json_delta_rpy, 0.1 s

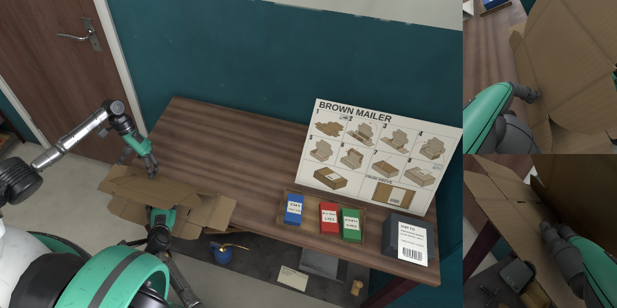R 368 -7 741, 25 11 -96, 87 41 27, 30, tips 55 104 74, 27 143 96, 4 155 100, -17 145 98, -40 124 84. L 481 131 841, -33 20 -92, -7 97 23, 96, tips 15 12 123, 23 -106 124, 6 -107 125, -10 -40 66, -22 -39 59. Base. Camera -8 -387 1737, 58 21 -79, 33 -95 -1

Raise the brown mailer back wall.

{"right": {"grip": 0.15, "index": {"index_x": 0.0, "index_y": 0.2, "index_z": 1.3}, "middle": {"middle_x": 0.0, "middle_y": -1.1, "middle_z": 0.0}}, "left": {"position": {"x": -3.1, "y": 0.1, "z": -3.8}, "rotation": {"roll": 0.2, "pitch": -0.5, "yaw": -0.1}}}
